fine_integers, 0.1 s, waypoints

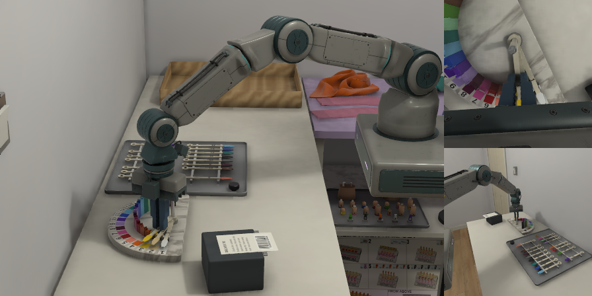R 646 351 43, 0 0 -100, -92 39 0, 7. Base. Camera 433 1792 806, 5 -93 -37, -100 -5 0
64566,35115,4328,-17350,26171,-64,705,0,0,0

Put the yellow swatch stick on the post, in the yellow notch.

64533,35098,4148,-17360,26188,-64,1705,-4,0,5
